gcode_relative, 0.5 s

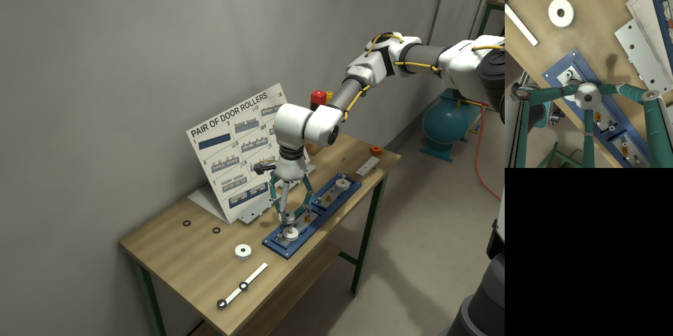R 414 -316 72, 1 0 -100, -27 -96 -1, 37, tips 0 -25 199, 21 12 199, -22 12 199. Base. Camera 480 452 801, 3 -80 -60, -100 -3 -1

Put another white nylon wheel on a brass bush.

G91 G1 X-84.4 Y-78.6 Z0.6 A0.0 B0.1 C0.0 S21.8
M100 (index) -1.1 0.6 0.0
